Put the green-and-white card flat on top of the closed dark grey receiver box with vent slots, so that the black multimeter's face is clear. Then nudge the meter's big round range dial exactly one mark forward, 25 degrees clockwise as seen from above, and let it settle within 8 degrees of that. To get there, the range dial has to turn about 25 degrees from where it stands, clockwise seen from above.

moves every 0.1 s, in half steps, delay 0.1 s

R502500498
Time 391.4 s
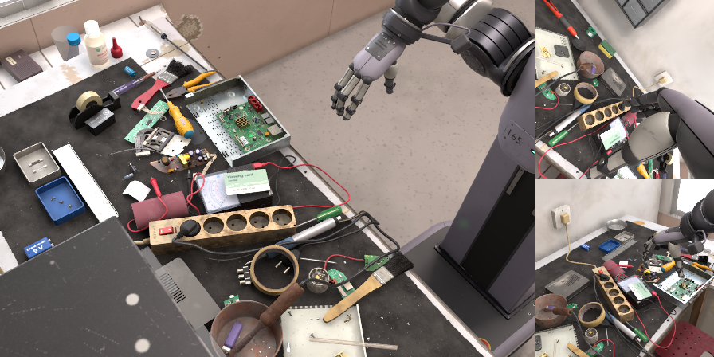C552 R547678426500600500419500441081t513490603i518589604m503590605r489590602e559659511

Rm500499500
Ri498500500m500484499r500491501
Ri496500500m500463488r500464495
Ri496500500m501452468r502446473
Ri497500500m502463463r502455456
Rm502482471r502478459
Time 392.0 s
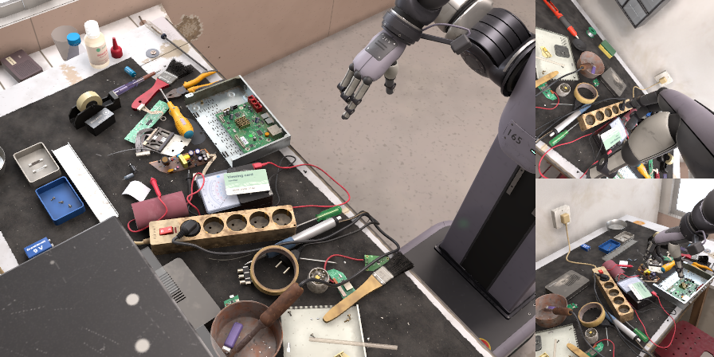C552 R547678426500600500419500441063t513490603i514589604m504541579r491538580e559659511

Rm501495487r501496477
Rm500498494
Rt500501500m500500496r500500497
R493508487500498504500t500509501i500492501
R479524470499494508500t500509501i500489501
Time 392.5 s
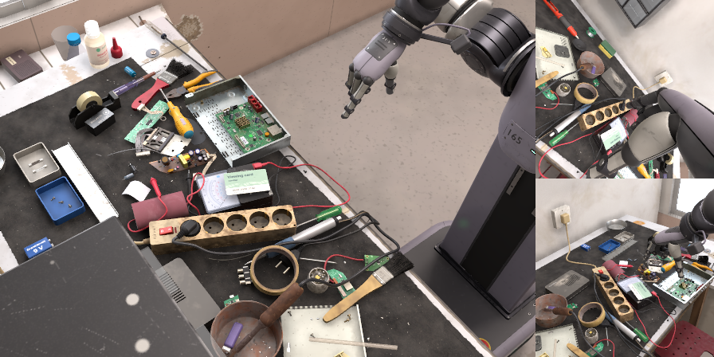C552 R547679425499600500420499440054t513494604i513584605m505537563r491534556e559659511

R463546451495488515500t500508501i500492501
R450564439492484519500t500506500i500494500
R441576431490480523500t500505501i500495501
R435582432490478525500t500517500i500482500m500500498r500500498
R429586437491474527500t500506500i500494500m500500499r500500499
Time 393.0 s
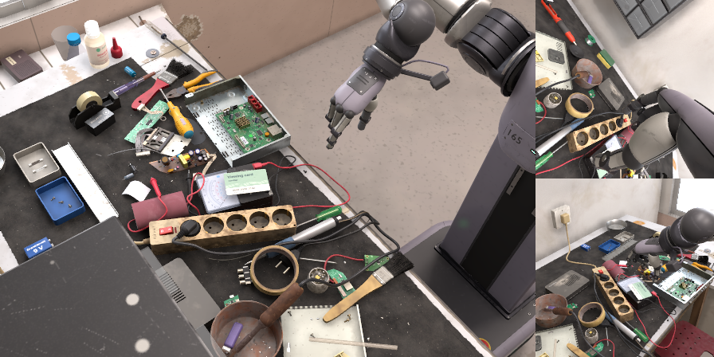C552 R536691414487599495427487432038t513504605i513573606m505537562r491534555e555660507

R426588443489470529500t501516499i501486499m500500498r500500498
R423586455489466527500t500493500i500509500m500500501r500500501
R422584467491464527500i499509500
R422576486492462525500
R424566501496458520500
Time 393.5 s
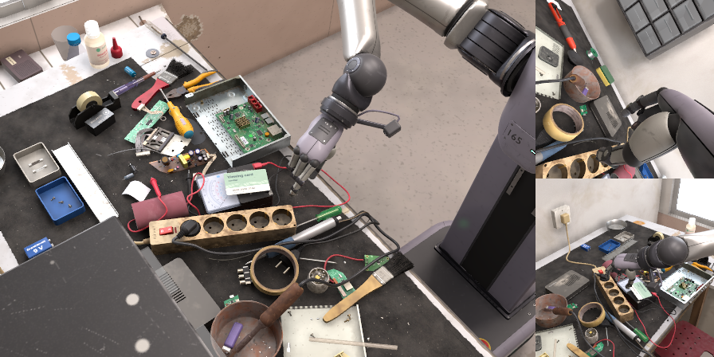C552 R518710404471594482452470418039t513504605i513575606m505537562r491534555e552666505

R433550513498462516500
R447534517501468510500
R462522518503474508500
R473518513502476504500e502478496
R482520502502478504500e499426470
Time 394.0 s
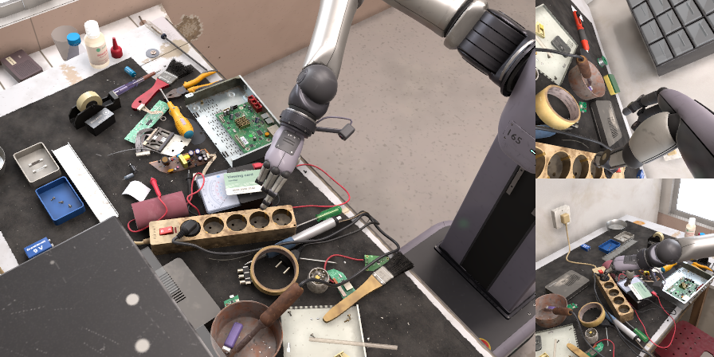C552 R508718407470592476474468409041t513503605i512575606m505537562r491534555e553668506

R491522493502480502500e500358418
R481510516506488503500e520312377
R471496537506494503500
R470490543506496503500
R479496532506492501500
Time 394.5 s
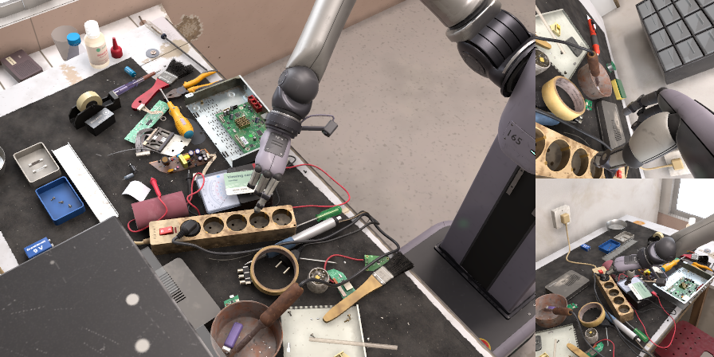C552 R504719410470592476482470406041t513503605i512575606m505537562r491534555e556639487

R486504521506490499500
R490508517508488499500
R486514525512482501500
R480522538518474500500
R481530550526468497500
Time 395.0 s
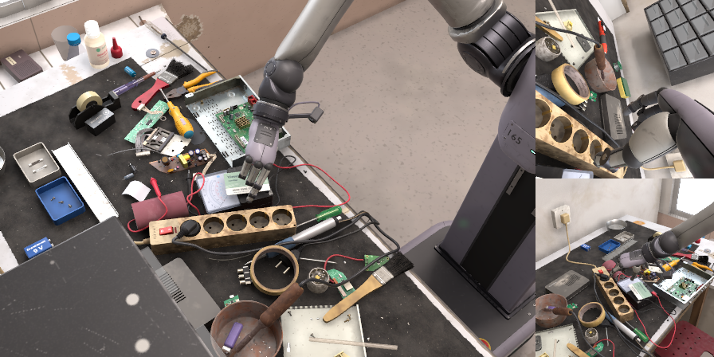C552 R501721416472594479493476403041t513503605i512575606m505537562r491534555e556634477

R483534556530466497500
R491534551530470497500
R494530545526476497500
R499522532520482498500
R500516522514488499500
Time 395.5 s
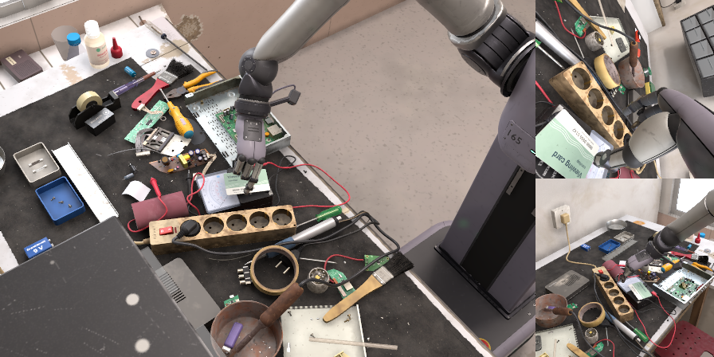C552 R498728426478597492513495401041t513503605i512575606m505537562r491534555e554636467

R501510514510492499500
R501506510
R501502506504498502500
R502502504502498502500
hold
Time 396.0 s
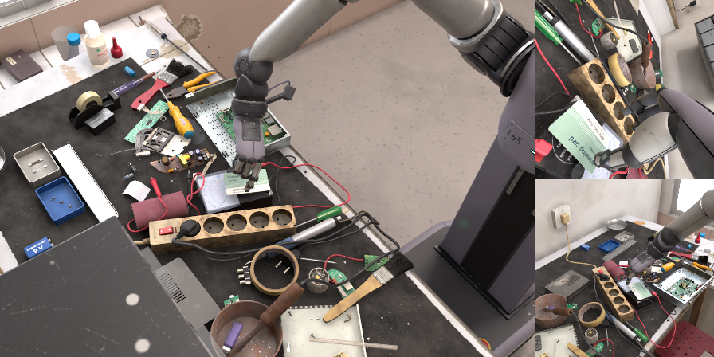C552 R498730429478597496517500402041t513503605i512575606m505537562r491534555e553636465

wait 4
R502496498
hold
R504496498
hold
hold
